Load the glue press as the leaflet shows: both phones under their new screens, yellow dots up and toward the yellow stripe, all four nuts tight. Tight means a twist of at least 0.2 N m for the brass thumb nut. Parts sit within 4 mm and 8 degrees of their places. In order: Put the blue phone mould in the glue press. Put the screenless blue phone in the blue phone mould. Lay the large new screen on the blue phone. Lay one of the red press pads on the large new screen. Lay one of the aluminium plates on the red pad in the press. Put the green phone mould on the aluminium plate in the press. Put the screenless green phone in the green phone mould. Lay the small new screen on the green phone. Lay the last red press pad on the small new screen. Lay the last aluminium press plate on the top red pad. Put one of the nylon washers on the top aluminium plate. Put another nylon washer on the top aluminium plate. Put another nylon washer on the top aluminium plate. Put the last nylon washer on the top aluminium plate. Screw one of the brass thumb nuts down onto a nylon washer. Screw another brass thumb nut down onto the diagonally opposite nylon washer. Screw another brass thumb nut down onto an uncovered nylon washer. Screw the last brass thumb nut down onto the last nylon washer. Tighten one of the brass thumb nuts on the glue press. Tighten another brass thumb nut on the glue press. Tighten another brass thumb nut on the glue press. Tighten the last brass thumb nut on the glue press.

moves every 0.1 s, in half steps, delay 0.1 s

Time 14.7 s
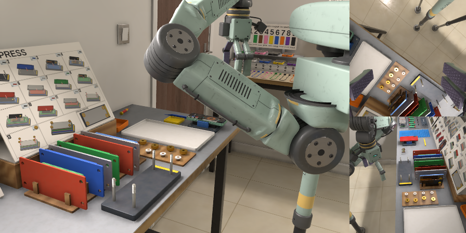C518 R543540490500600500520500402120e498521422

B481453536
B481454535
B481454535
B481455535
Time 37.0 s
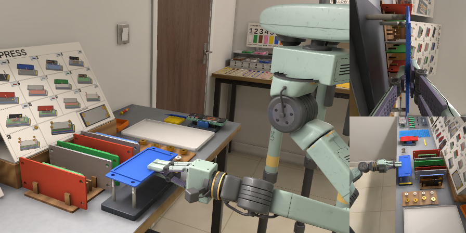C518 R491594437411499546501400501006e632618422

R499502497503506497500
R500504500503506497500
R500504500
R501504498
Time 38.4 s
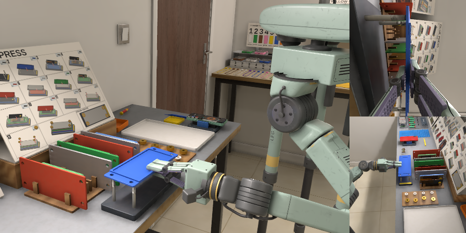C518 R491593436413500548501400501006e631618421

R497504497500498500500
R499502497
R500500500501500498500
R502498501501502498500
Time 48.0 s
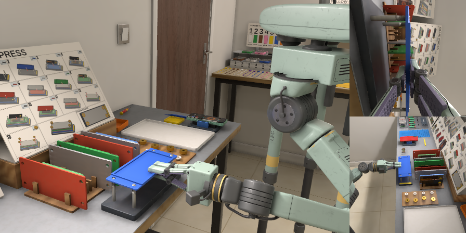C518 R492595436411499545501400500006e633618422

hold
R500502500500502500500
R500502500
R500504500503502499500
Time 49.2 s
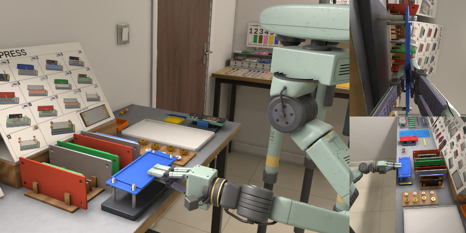C518 R492597436412499547500400497006e632620423

hold
R502502501
R502502501503500499500
R500504500
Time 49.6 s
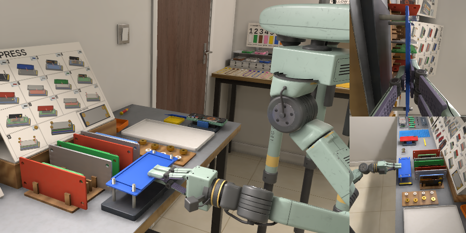C518 R492598436411499546500400497006e633620423

hold
R500502500
R500502500
R500504500503498499500
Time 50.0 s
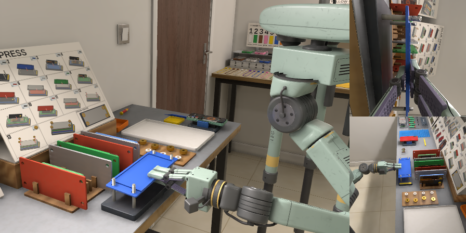C518 R492598436411499546499400496006e633620423

R500504500
hold
R500504500
hold
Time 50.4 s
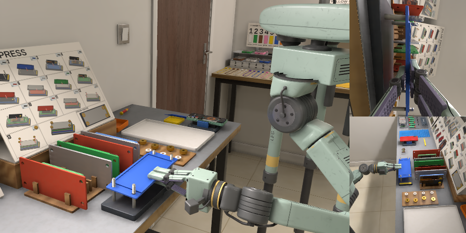C518 R492599436411499546499400495006e633620424

R500504500503500499500
hold
R500502500
R500502500
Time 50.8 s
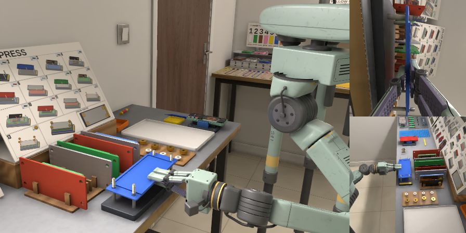C518 R492600436411499546498400494006e633620424

R500504500500502500500
R502504501503502499500
hold
R500502500
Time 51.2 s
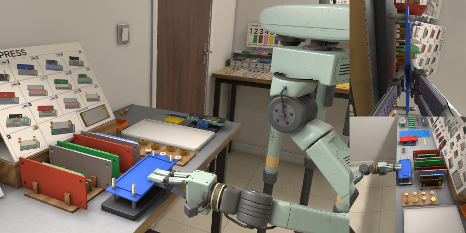C518 R492600436411499546497400493006e633620424

R500502500
R500504500
R500504500503498499500
hold
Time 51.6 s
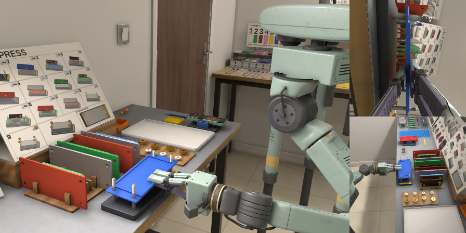C518 R492601436412499547497400493006e633620424

R500502500
R502504501
hold
R500502500503500499500
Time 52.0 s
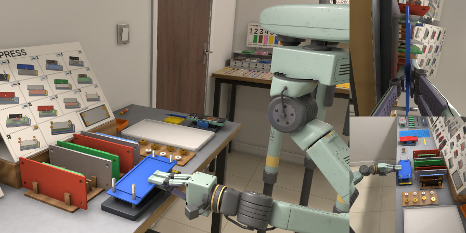C518 R492602436411499546497400492006e634620425

R499502502
R500504500
R500504500
hold
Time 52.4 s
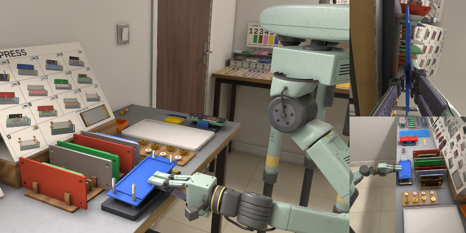C518 R492602436411499546496401491006e634620425

R500502500
R500502500503500499500
R500504500
hold
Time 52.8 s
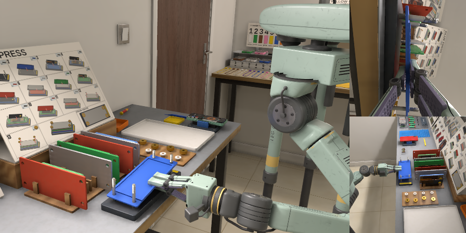C518 R492603436411500546495401490006e634621425

R501504503
hold
R501502503501502498500
R499502502
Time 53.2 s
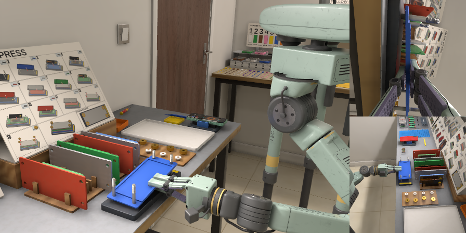C518 R492604436411499546495401490006e634621425

R499504502
R501504503502500501500
hold
R500504500
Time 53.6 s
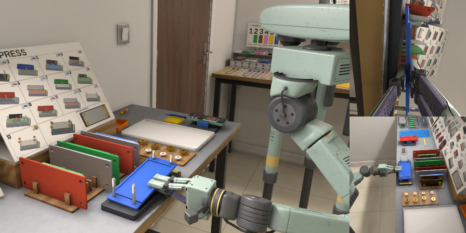C518 R492604436411499546495401489006e634621425

hold
R500506500
hold
R500504500
hold
R500500500500500500500
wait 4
R500500500498500499500
R500500500496500501500
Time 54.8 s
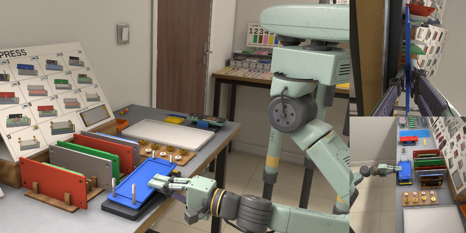C518 R492604436411499546495401489006e634621425

R500500500492500499500
R500502500488500498500
R501502498485500499500
R501502498487502500500
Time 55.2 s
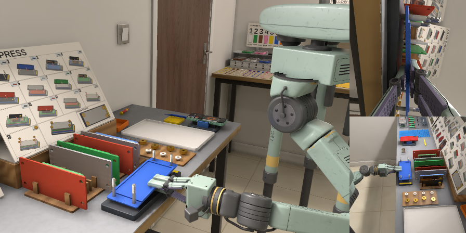C518 R492604436411503546494400495006e634619423

R499502497489502496500
R499502497489500494500
R501504498494500494500
R501504498496500494500
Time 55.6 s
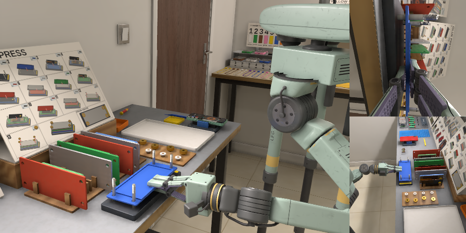C518 R492604436412509546492400503006e634614420

hold
hold
R500500500
hold
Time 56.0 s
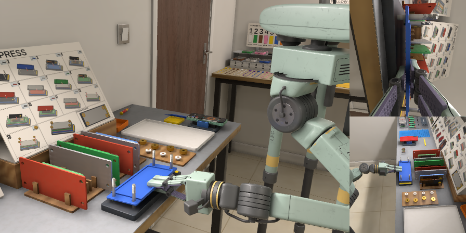C518 R492605436412512546489401505005e635611418

hold
hold
R500500500500500500514
R500500500500500500505
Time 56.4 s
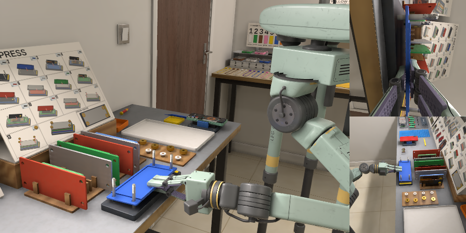C518 R492605436412512546489401505006e635611418

hold
hold
R500504500
R506504496
R516504491
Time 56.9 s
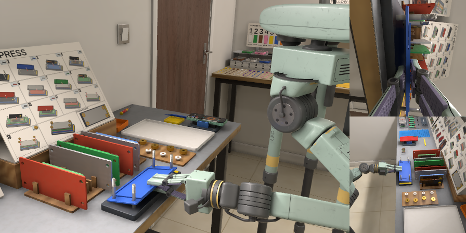C518 R492604436412512545489401505010e635611418

R531502483
R544500477
R537496479
R525496487
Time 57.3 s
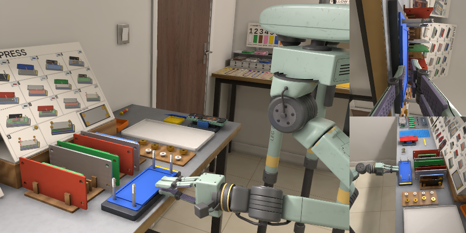C518 R497604434412512545489401505011e639612422

R513498494
hold
hold
R500500500
R500500500500502500507
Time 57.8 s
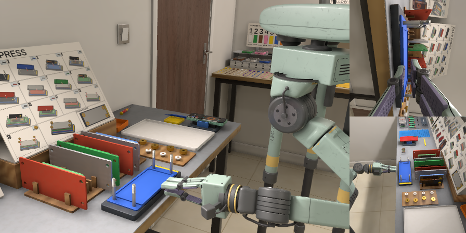C518 R501604432412512546489401505011e641612424

R501490503494508500500
R499476508484516499500
R500460513472526497500
R500448519461534495500
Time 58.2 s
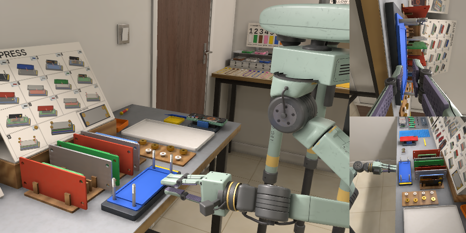C518 R501602432414515550489401511018e640610421

R497444522458540494500
R493450527456540493500
R485460533456538492500
R476466538456536487500
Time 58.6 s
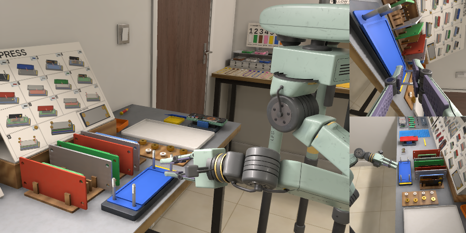C518 R500591437431535563492410542018e629593405

R473470544455536485500
R473474544452534486500
R471474543452534486500
R471476543454534487500
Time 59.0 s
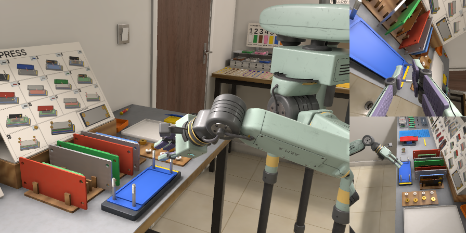C518 R495584445453563562499430571018e610569393

R464484549454534487500
R457492557455534485500
R454498561455532485500
R454500561454534487500e359424543
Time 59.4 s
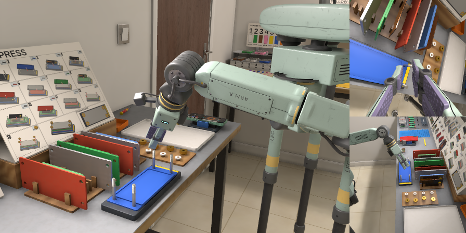C518 R487581456475585546514456589018e584546393

R454500562454534487500e352452551
R452500562454534487500e348476563
R445500564458530488500e354478577
R440502566463526490500e373472588
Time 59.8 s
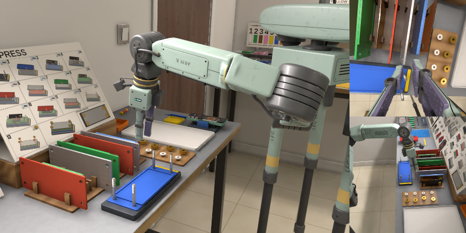C518 R479581467491597522531481593018e553534404

R429504567475518494500
R419510565
R430518550
R456524530499500502500
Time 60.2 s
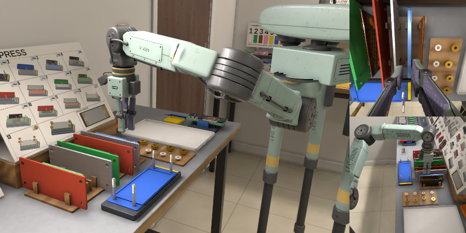C518 R463581483501600500546500589018e529530422

R482518511
hold
R498504499
hold
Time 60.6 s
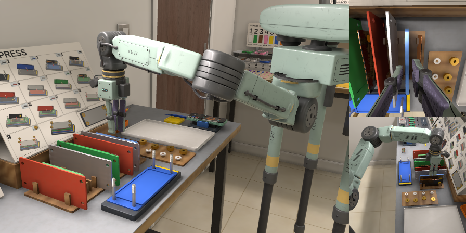C518 R457585487500600499546500589018e524532427

hold
hold
R500506500
R500516500
R500528500
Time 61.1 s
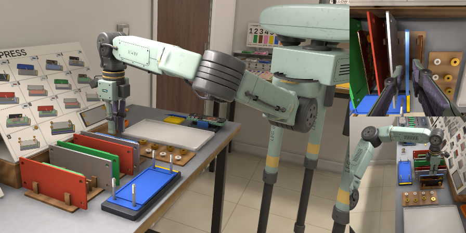C518 R457585487500600500546500589018e524532427

R500534500
R500530500
R500522500
hold
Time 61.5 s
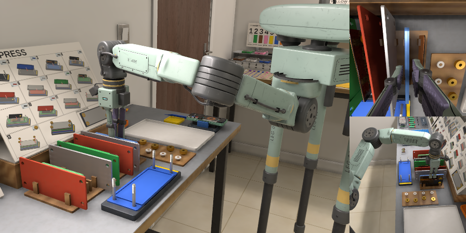C518 R457591487500600500546500589018e523535426

R500504500
hold
R500500500500500500482
hold
hold
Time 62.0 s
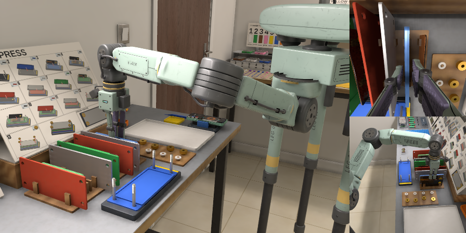C518 R457593487500600500546500589018e523536425

hold
hold
hold
hold
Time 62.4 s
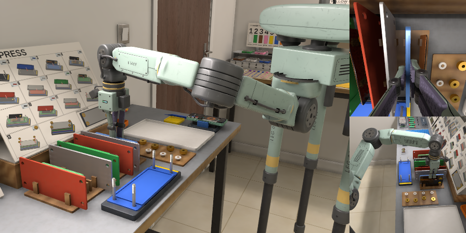C518 R457593486500600500546501589007e523536425

hold
R501500503503500499500
hold
hold
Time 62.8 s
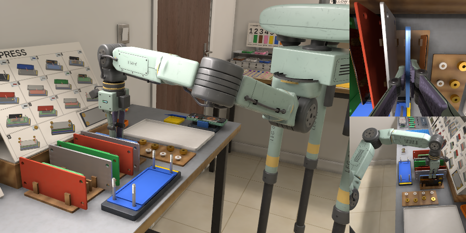C518 R457593486499600499545501589007e523535425

R501488503
R501476503
R501460503
R504450501502500501500
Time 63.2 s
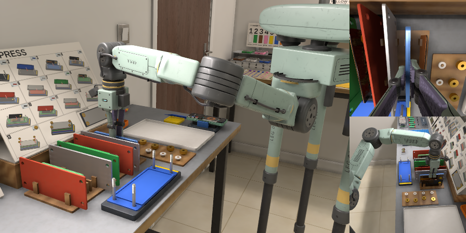C518 R457591486500600500545501589007e524535426

R516440497506502508500e523486482
R534434486511502516500e544508450
R557428469519500530500e587516411
R572428457525498538500e622520395
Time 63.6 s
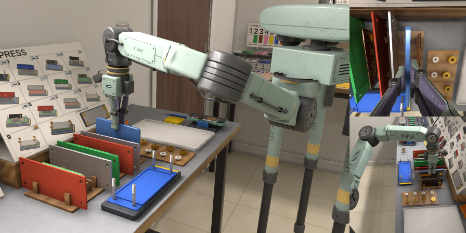C518 R460579485493600503546501589007e528533422

R568444453533490534500e628536402
R558464452538482524500e621556416
R544482451545476515500e615562433
R536494451550472508500
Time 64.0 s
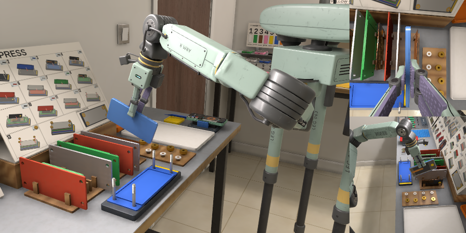C518 R474568476468592523540491591006e554540401

R534500448552470507500
R532506448553470505500
R529512451551472507500
R529522451552470507500
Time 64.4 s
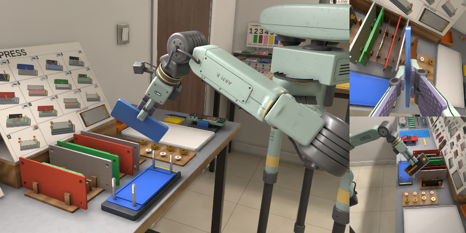C518 R481567465455577546523460589006e577559392

R529528451552470507500
R528528448553472505500
R530530449551472505500
R534536444551470507500
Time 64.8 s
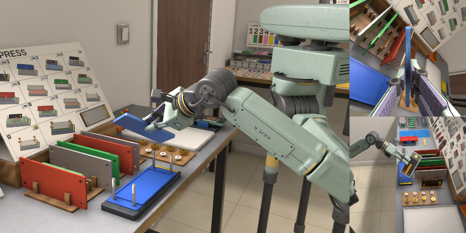C518 R486572456442556559510433573006e598585393

R537538441551470507500
R538540437551472507500
R531542445549474506500
R523544451547474505500
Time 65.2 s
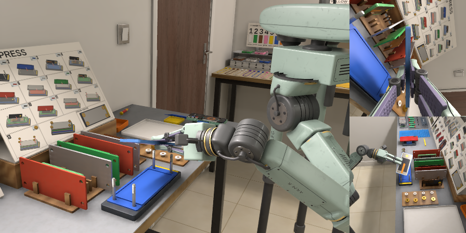C518 R495580442425526560500408540006e617613409

R510542465541476503500
R500538481535478503500
R495532490529482501500
R496522492520488503500
